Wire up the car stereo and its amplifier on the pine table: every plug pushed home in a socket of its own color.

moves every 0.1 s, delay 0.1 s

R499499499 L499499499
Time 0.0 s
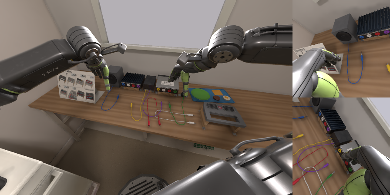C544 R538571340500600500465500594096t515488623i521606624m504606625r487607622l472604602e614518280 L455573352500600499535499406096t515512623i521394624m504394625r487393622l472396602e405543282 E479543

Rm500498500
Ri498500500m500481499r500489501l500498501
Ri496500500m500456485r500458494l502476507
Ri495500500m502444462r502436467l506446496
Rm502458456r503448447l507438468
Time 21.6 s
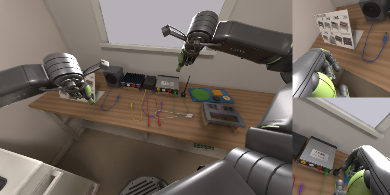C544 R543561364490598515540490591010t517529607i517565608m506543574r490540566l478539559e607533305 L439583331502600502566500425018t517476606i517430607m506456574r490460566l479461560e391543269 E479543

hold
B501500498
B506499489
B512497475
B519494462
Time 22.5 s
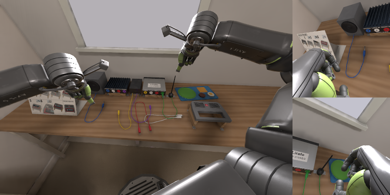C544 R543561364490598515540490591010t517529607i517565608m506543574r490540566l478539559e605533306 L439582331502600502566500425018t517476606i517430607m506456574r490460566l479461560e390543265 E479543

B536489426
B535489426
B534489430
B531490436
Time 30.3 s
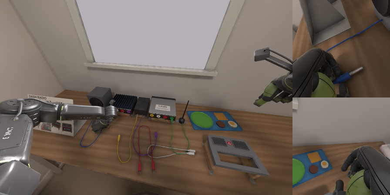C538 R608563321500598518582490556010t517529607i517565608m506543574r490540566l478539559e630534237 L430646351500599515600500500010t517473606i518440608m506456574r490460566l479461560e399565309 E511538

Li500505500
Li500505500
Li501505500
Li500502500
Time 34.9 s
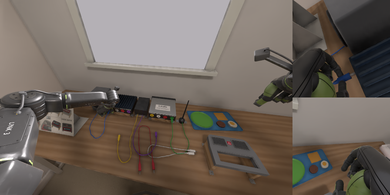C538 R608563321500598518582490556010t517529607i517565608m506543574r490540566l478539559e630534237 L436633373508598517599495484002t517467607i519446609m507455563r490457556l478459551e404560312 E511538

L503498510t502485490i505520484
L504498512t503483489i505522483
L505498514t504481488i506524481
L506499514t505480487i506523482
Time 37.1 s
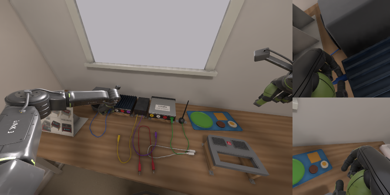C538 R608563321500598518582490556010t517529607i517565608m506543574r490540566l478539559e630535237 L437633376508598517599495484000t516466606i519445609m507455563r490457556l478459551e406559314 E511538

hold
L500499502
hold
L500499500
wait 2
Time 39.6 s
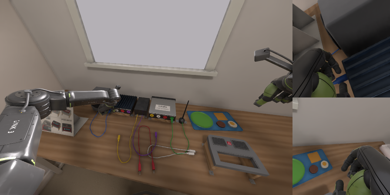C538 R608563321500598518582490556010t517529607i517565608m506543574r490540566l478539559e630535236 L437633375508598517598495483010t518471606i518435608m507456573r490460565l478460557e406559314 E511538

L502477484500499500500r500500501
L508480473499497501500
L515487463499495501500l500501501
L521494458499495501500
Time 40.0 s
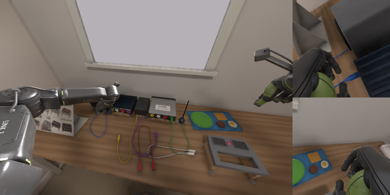C538 R608563321500598518582490556010t517529607i517565608m506543574r490540566l478539559e630535237 L438625369507598517599495485010t518471606i518435608m507456574r490460566l479460559e403556311 E511538

L523499457499494501500
L524503456499494501500e512496508
L525505456499495501500e519485511
L524506456499495501500e522487512
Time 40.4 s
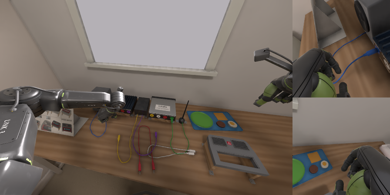C538 R608563321500598518582490556010t517529607i517565608m506543574r490540566l478539559e630535237 L448624350504598517600497494010t518471606i518435608m507456574r490460566l478461560e405555313 E511538

L523509456499494501500e525492513
L520516460498494501500e528498514
L517523466498495501500
L513526474498495501500
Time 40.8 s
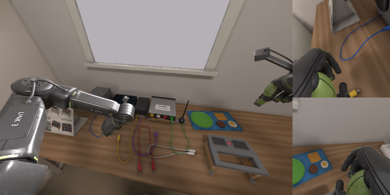C538 R607563321500598518582490556010t517529607i517565608m506543574r490540566l478539559e630534237 L457628333501599517600499502010t518471606i518435608m507456574r490460566l478461560e416551318 E511538

L508523483499496500500
L504515490
L501506495
L500501498500500500500
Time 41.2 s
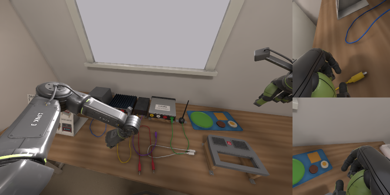C538 R607563321500598518582490556010t517529607i517565608m506543574r490540566l478539559e630534237 L461638324499599515600500507010t518471606i518435608m507456574r490460566l478461560e422557322 E511538

hold
hold
L499504505
L498511513499499500500
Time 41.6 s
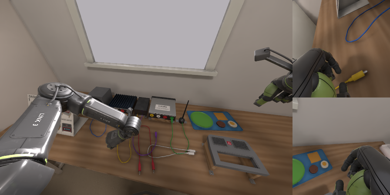C538 R607563321500598518582490556010t517529607i517565608m506543574r490540566l478539559e630534237 L461638324499599515600500507010t518471606i518435608m507456574r490460566l478461560e423558322 E511538

L498514515
L498513511
L498510506
L499507502
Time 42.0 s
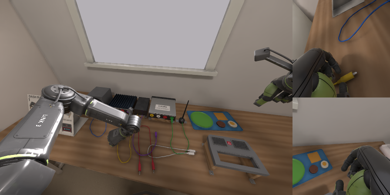C538 R607563321500598518582490556010t517529607i517565608m506543574r490540566l478539559e630534237 L461644330499599514600500508010t518471606i518435608m507456574r490460566l478461560e424561322 E511538

hold
hold
L499499499t500499500i500501500
Lt500495500i501505500
hold
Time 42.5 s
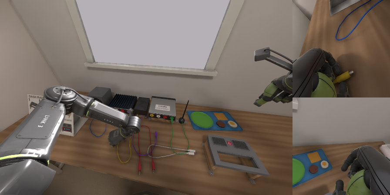C538 R607563321500598518582490556010t517529607i517565608m506543574r490540566l478539559e630534237 L461646330499599514600500508010t518471606i518436608m507456574r490460566l478461560e424562322 E511538

Li501505500
Lt500498500i500505500
Lt500501500i500505500
Lt500498498i500504498l501500499
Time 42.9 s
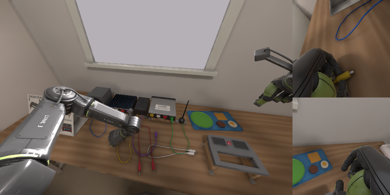C538 R607563321500598518582490556010t517529607i517565608m506543574r490540566l478539559e630534237 L461646330499599514600500508003t518466606i518441608m507456574r490460566l478461560e424562322 E511538

Lt501488493i502511492m500500497r500500497l501499498
Lt502479487i504517487l501500497
Lt503479487i504518487m500500497r500500497l501500497
Lt503479488i504520487m500500497r500500497l501500497
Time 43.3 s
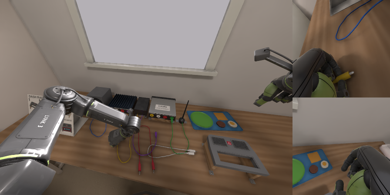C538 R608563321500598518582490556010t517529607i517565608m506543574r490540566l478539559e630534237 L461646330499599514600500508000t518465605i519443606m507456571r490460564l479461558e424562322 E511538

Lm500500497r500500497
Li504520487m500500497r500500497l500500498
Li504520486m500500497r500500497l500500498
L500495500
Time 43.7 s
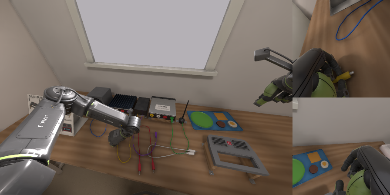C538 R607563321500598518582490556010t517529607i517565608m506543574r490540566l478539559e630534237 L461646330499599514600500508000t518465605i519444607m507456568r490460561l479461555e424562322 E511538

L500487499t503479487m500500497r500499497l500499498
L501477500501500500500
L504469500501502500500
L516470503502504499500m500499498r499499499l500499499
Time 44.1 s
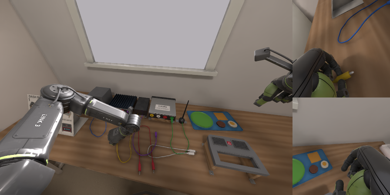C538 R607563321500598518582490556010t517529607i517565608m506543574r490540566l478539559e630534237 L461640330499599515600500508000t518464605i519444607m507456565r490459557l479460552e423559322 E511538

L533475507502505499500e526483507
L544484510503506499500e543481510
L549492511503507499500r500498499l500499499e548485508
L549497511503507498500
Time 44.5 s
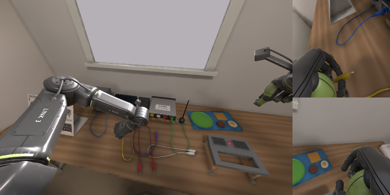C538 R608563321500598518582490556010t517529607i517565608m506543574r490540566l478539559e630535237 L474630333501598518600499500000t518464605i519444607m507455563r490459557l478459552e433551324 E511538

L548499510503507498500
L546500512503506498500
L543505513502506498500
L536508513502506498500
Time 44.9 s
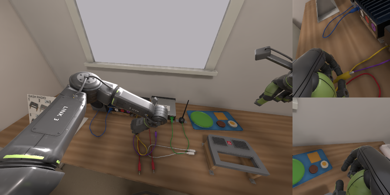C538 R607563321500598518582490556010t517529607i517565608m506543574r490540566l478539559e630534237 L495629338505598522600497491000t518464605i519444607m507455563r490457556l478458551e452550326 E511538

L526510512502505498500
L515508508
L505502503501501499500
hold
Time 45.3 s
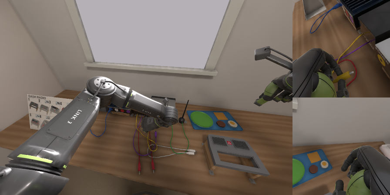C538 R607563321500598518582490556010t517529607i517565608m506543574r490540566l478539559e630534237 L508633343508597523599495484000t518464605i519444607m507455563r490457556l478458551e462554325 E511538

L498499499
hold
hold
hold
L498499500
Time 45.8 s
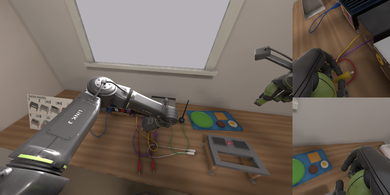C538 R607563321500598518582490556010t517529607i517565608m506543574r490540566l478539559e630534237 L508633343509597523599495484000t518464605i519444607m507455563r490457556l478458551e462554325 E511538

hold
hold
L500499501
L501498510498500500500
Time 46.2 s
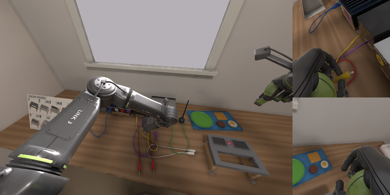C538 R607563321500598518582490556010t517529607i517565608m506543574r490540566l478539559e630534237 L508633344509597523599495484000t518464605i519444607m507455563r490457556l478458551e462554325 E511538

L502498519495500501500
L503497524494500501500
L503497523495500501500
L502497519
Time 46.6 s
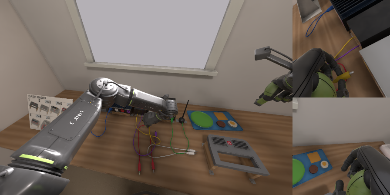C538 R607563321500598518582490556010t517529607i517565608m506543574r490540566l478539559e630534237 L509633353507599516599495484000t518464605i519444607m507455563r490457556l478458551e464556324 E511538

L501498512
L500499506
hold
hold
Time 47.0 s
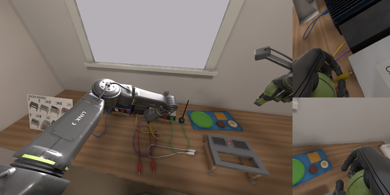C538 R607563321500598518582490556010t517529607i517565608m506543574r490540566l478539559e630534237 L510633356507599515599495484000t518464605i519444607m507455563r490457556l478458551e466556324 E511538

hold
L499499500
L499499502
L500499503
L500499503
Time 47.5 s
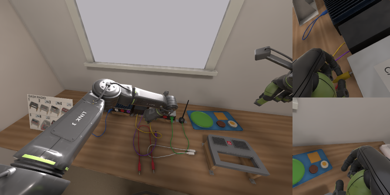C538 R607563321500598518582490556010t517529607i517565608m506543574r490540566l478539559e630534237 L510633357507599515599495484000t518464605i519444607m507455563r490457556l478458551e466556324 E511538

L500499503
L500498504t503480488i505520484
L501498506
L501499507
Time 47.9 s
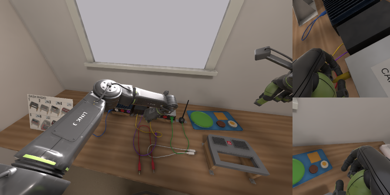C538 R607563321500598518582490556010t517529607i517565608m506543574r490540566l478539559e630534237 L511633359507599515599495484000t517464605i519444607m507455563r490457556l478458551e466557324 E511538

L502499508
L503498509
L504498510
L504498511
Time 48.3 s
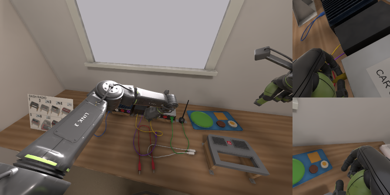C538 R607562321500598518582490556010t517529607i517565608m506543574r490540566l478539559e630534238 L512633361507599515599496484000t516464605i518443607m507455563r490457556l478458551e469558324 E511538

Lt505480487i505521485
L503498510
hold
hold
L501498505
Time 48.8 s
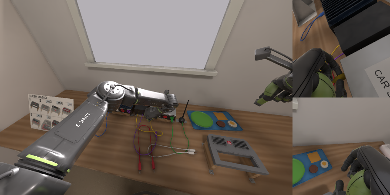C538 R608562321500598518582490556010t517529607i517565608m506543574r490540566l478539559e630534238 L512633362507599515599496485000t515463604i518442608m507455563r490457556l478458551e469558325 E511538

L499498502
L498498500
L498498499
hold
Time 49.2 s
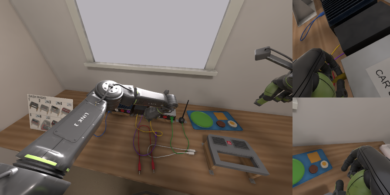C538 R607563321500598518582490556010t517529607i517565608m506543574r490540566l478539559e630534237 L511633360507599516599495484000t516463605i518443608m507455563r490457556l478458551e468557324 E511538

L499498502
L499498503
hold
hold
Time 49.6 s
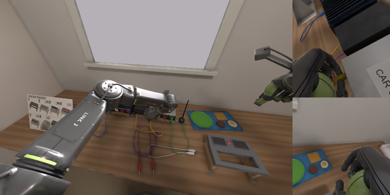C538 R607563321500598518582490556010t517529607i517565608m506543574r490540566l478539559e630534237 L511633360507599515599495484000t516464605i518443608m507455563r490457556l478458551e467557324 E511538

hold
L499499500
hold
hold
hold
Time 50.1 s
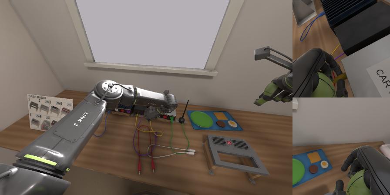C538 R607563321500598518582490556010t517529607i517565608m506543574r490540566l478539559e630534237 L511633360507599515599495484000t517464605i518443607m507455563r490457556l478458551e467557324 E511538

L499499499
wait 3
Lt502485492i503515491
Lt501496498i501505498
Lt500501500i500499500
Lt500503500i499497500
Lt500505500i499494499m500500501
Lt501507501i499494499m500501505r500501502l500501501
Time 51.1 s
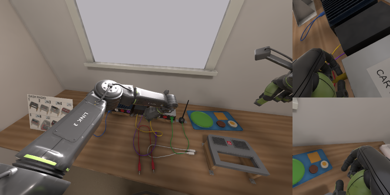C538 R607563321500598518582490556010t517529607i517565608m506543574r490540566l478539559e630534237 L511633360507599516599495484003t516466606i518441608m507455563r490457556l478458551e467557324 E511538

Lm500501506r500502506l501502505
Lt501501501m500500506r500502505l500502504
Li500500501m500500506r500503505l501501506
Lm500500505r500502503
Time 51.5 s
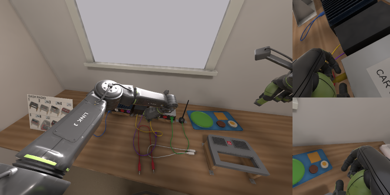C538 R607563321500598518582490556010t517529607i517565608m506543574r490540566l478539559e630534237 L511633360507599515599495484011t517472606i518435607m507456569r490459560l478460554e467557324 E511538

L499497499r500501503l501501504
L498490498l500500502
L498483495m499500501r500500502
L498477484r500499501l500500501
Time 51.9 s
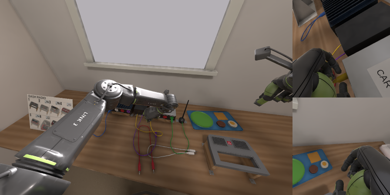C538 R607563321500598518582490556010t517529607i517565608m506543574r490540566l478539559e630534237 L511632360507599515599495484010t518471607i518435608m507456573r490461564l479461559e467556324 E511538

L500476473499501501500m500500501r500499501
L503484460r500499501
L506495450500501502500
L507503447500501502500
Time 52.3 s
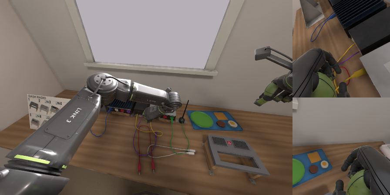C538 R607563321500598518582490556010t517529607i517565608m506543574r490540566l478539559e630534237 L511623349506599515599496483010t518470607i518435608m506456574r490460566l478461560e464550324 E511538

L507510448499501501500
L506519454499501501500
L505524462500502502500e515523498
L503526472e511531499
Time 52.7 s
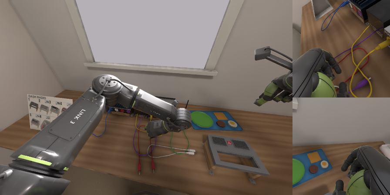C538 R607563321500598518582490556010t517529607i517565608m506543574r490540566l478539559e630534237 L514629325504599515598499481010t518470607i518435608m507456574r490460566l478461560e471556323 E511538

L502522482e504531499
L500512492499500500500
hold
hold
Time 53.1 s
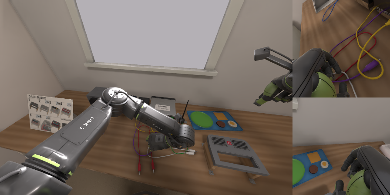C538 R607563321500598518582490556010t517529607i517565608m506543574r490540566l478539559e630534237 L515637319503599515598500480010t518470607i518435608m507456574r490460566l478461560e472564322 E511538

L499499499
L499501501i500501499
L500509508500501500500t500497498i500504498m500500499r500500499l500500499e497514500
L500517514t500499500i500501500m499500500r499500500e498521499
L499518511t500496499i500504499m500500499r500500499e498515499
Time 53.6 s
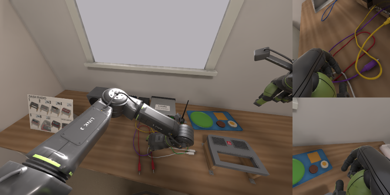C538 R607563321500598518582490556010t517529607i517565608m506543574r490540566l478539559e630534237 L515639320503599514598500479009t518470606i518436607m507456574r490460566l478461560e472566323 E511538

L499514506t501493498i501506498m500500497r500500497l501500497e502510498
L499507501501501500500t500501500i500500501m500500501r500500501l501500500
Lt500502501
Lm500500502r500500502
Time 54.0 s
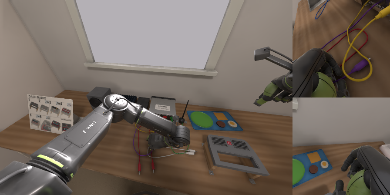C538 R607563321500598518582490556010t517529607i517565608m506543574r490540566l478539559e630534237 L515645323503599515598500479003t518466605i518440607m506457573r490460565l479461558e471572322 E511538

Li500499500l500500501
Lt500496500i501505500
Lt500495500
Li501505500
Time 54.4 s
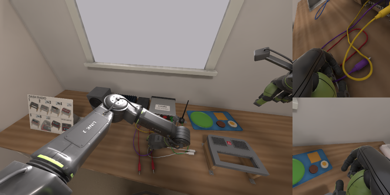C538 R607563321500598518582490556010t517529607i517565608m506543574r490540566l478539559e630534237 L515645323503599515598500479003t518467606i519440608m506457574r490460566l479461559e471571322 E511538

Li500505500
Li500505500
Lt499499500i500505500
L499500500t500504500i501505499
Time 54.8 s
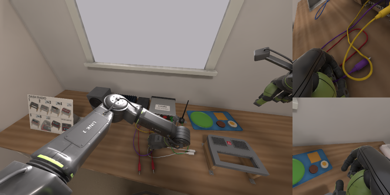C538 R607563321500598518582490556010t517529607i517565608m506543574r490540566l478539559e630534237 L515645323503599515598500479000t518463606i519446608m506457574r490460566l479461560e471571322 E511538

Li501505498
Lt500501500i500501499
L500500499t501489495i501507494m500500498r500500499l500500499
Lt502480489i503514489m500500497r500500497l501500497
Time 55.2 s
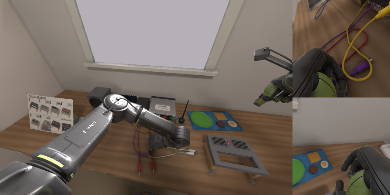C538 R607563321500598518582490556010t517529607i517565608m506543574r490540566l478539559e630534237 L515646324503599515598500479000t518464606i520450607m506457574r490460566l479461559e472572322 E511538

L499500499t503477485i504519485m500500497
L499500500m500500497r500500497
L499501500t503479486i504518486m500500497r500500497l501500497
Lm500500497
